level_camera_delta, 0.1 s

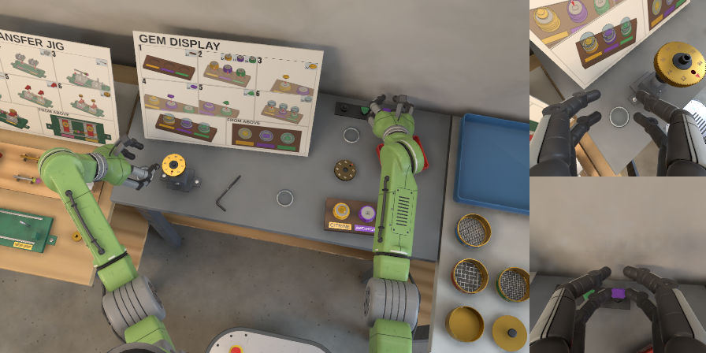R 313 1245 580, 8 61 78, 100 0 -10, 16, tips 18 -16 147, 18 16 146, -18 18 147, -18 -17 147. L -292 1230 426, 44 82 35, 62 0 -78, 49, tips 18 32 147, 18 -32 147, -18 -32 147, -18 32 147. Base. Camera 1301, 0 95 30, 100 0 0

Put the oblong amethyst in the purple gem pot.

R497486491t500500500i500501500m500495499r500504499 L500500500500500500501t500500500i500500500m500500500r500500500
